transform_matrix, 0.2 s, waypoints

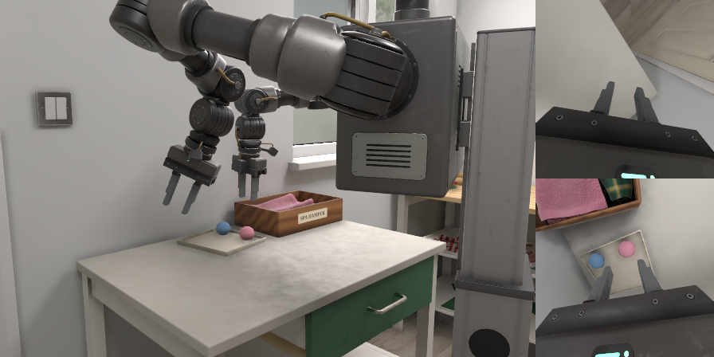R 569 -293 147, 7 -4 -100, -94 32 -8, 44. L 519 113 201, 38 13 -91, 87 30 40, 36. Base. Camera -108 894 410, 45 -88 -15, -89 -46 0
right matrix: -0.325 -0.943 0.069 0.569 -0.946 0.323 -0.037 -0.293 0.012 -0.077 -0.997 0.147; gripper: 0.044
left matrix: -0.324 0.865 0.382 0.519 0.946 0.296 0.132 0.113 0.001 0.404 -0.915 0.201; gripper: 0.036
base: 0.000 0.000 0.000

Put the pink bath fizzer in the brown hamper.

right matrix: -0.325 -0.946 0.015 0.572 -0.946 0.325 -0.010 -0.294 0.004 -0.017 -1.000 0.128; gripper: 0.062
left matrix: -0.324 0.866 0.382 0.520 0.946 0.296 0.132 0.113 0.002 0.404 -0.915 0.201
